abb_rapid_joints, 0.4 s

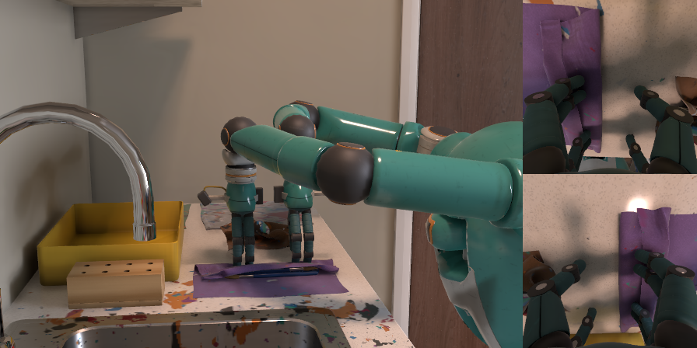R joints 120 52 -75 110 103 -90 -6, 435 -51 26, -1 1 -100, -1 100 1, 69, tips 0 -44 146, 12 43 147, -12 42 147. L joints 121 28 -73 69 -84 94 -23, 547 -48 24, 1 0 -100, 0 -100 0, 70, tips 0 44 145, 12 -44 147, -12 -43 147. Torso joints 392. Base. Camera 637 1159 412, -11 -98 -18, -99 11 -1
T_ROB_R: MoveAbsJ [119.8,52.3,-74.7,110.3,102.8,-89.7,-5.6], vmax, fine, tool0;
T_ROB_R: g_MoveTo 69.1;
T_ROB_R: Set_thumb [0.0,-43.8,145.6];
T_ROB_R: Set_index [11.5,42.6,146.7];
T_ROB_R: Set_middle [-11.5,42.4,146.7];
T_ROB_L: MoveAbsJ [121.2,28.3,-73.3,69.1,-84.1,94.4,-22.7], vmax, fine, tool0;
T_ROB_L: g_MoveTo 70.0;
T_ROB_L: Set_thumb [0.0,43.9,145.3];
T_ROB_L: Set_index [11.5,-43.5,146.7];
T_ROB_L: Set_middle [-11.5,-42.8,146.6];
Set_torso [392.1];
Set_base [0.0,0.0,0.0];

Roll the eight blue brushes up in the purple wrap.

T_ROB_R: MoveAbsJ [120.2,50.5,-74.8,109.2,102.6,-89.8,-4.9], vmax, fine, tool0;
T_ROB_R: g_MoveTo 69.9;
T_ROB_R: Set_thumb [0.0,-44.0,145.6];
T_ROB_R: Set_index [11.5,42.9,146.6];
T_ROB_R: Set_middle [-11.5,42.7,146.8];
T_ROB_L: MoveAbsJ [120.6,30.2,-73.2,71.2,-84.1,94.3,-22.5], vmax, fine, tool0;
T_ROB_L: g_MoveTo 70.6;
T_ROB_L: Set_thumb [0.0,44.2,145.3];
T_ROB_L: Set_index [11.5,-44.1,146.6];
T_ROB_L: Set_middle [-11.5,-43.3,146.6];
Set_base [-0.1,0.2,0.0];
